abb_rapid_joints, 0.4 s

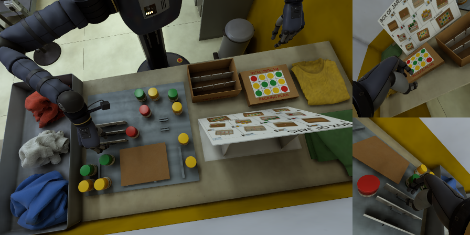R joints 98 88 -104 116 56 -61 58, 488 -449 71, 1 0 -100, 94 -35 0, 17, tips 15 31 124, 24 63 125, 6 63 125, -10 40 66, -22 39 59. L joints 75 88 -66 116 87 -62 10, 473 378 153, 0 0 -100, -94 33 0, 13, tips 15 -27 124, 15 -66 125, 7 -44 74, -10 -40 66, -22 -39 59. Torso joints 579. Base. Camera 729 -193 733, -27 8 -96, 47 88 -6
T_ROB_R: MoveAbsJ [97.6,87.8,-104.2,115.6,56.5,-60.8,58.0], vmax, fine, tool0;
T_ROB_R: g_MoveTo 17.3;
T_ROB_R: Set_thumb [15.2,30.6,124.1];
T_ROB_R: Set_index [24.1,63.0,125.3];
T_ROB_R: Set_middle [6.3,62.8,124.8];
T_ROB_R: Set_ring [-9.9,39.9,65.8];
T_ROB_R: Set_little [-21.7,39.2,59.2];
T_ROB_L: MoveAbsJ [75.0,88.0,-65.6,116.3,87.4,-62.3,10.4], vmax, fine, tool0;
T_ROB_L: g_MoveTo 12.8;
T_ROB_L: Set_thumb [14.8,-27.2,124.3];
T_ROB_L: Set_index [15.1,-65.9,125.4];
T_ROB_L: Set_middle [6.7,-44.0,73.7];
T_ROB_L: Set_ring [-9.9,-40.5,65.9];
T_ROB_L: Set_little [-21.7,-39.3,59.1];
Set_torso [579.3];
Set_base [0.0,0.0,0.0];

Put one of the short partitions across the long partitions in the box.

T_ROB_R: MoveAbsJ [96.0,87.0,-104.9,115.1,54.9,-59.6,59.5], vmax, fine, tool0;
T_ROB_R: g_MoveTo 17.5;
T_ROB_R: Set_thumb [15.2,30.4,124.1];
T_ROB_R: Set_index [23.3,63.1,124.7];
T_ROB_R: Set_ring [-9.9,39.9,65.9];
T_ROB_R: Set_little [-21.5,39.4,59.1];
T_ROB_L: MoveAbsJ [75.0,88.0,-65.6,116.3,87.4,-62.4,10.5], vmax, fine, tool0;
T_ROB_L: Set_thumb [14.9,-26.9,124.4];
T_ROB_L: Set_index [14.6,-66.3,125.1];
T_ROB_L: Set_middle [6.6,-43.9,73.7];
T_ROB_L: Set_ring [-9.9,-40.5,65.4];
T_ROB_L: Set_little [-21.5,-39.4,59.2];
